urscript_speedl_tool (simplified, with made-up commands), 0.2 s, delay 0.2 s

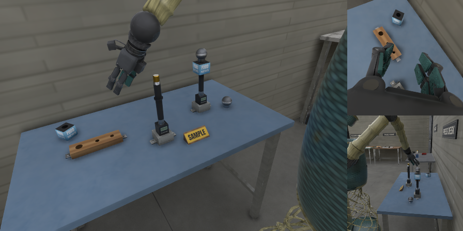R -212 277 684, -54 81 22, 37 -1 93, 61. Base. Camera 526, -3 53 85, 100 6 0

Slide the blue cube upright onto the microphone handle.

speedl(in_tool([0.138, -0.070, 0.196, -0.02, 0.01, 0.08]), a=5)
rq_move(99)
set_base([0.000, 0.000, 0.00])
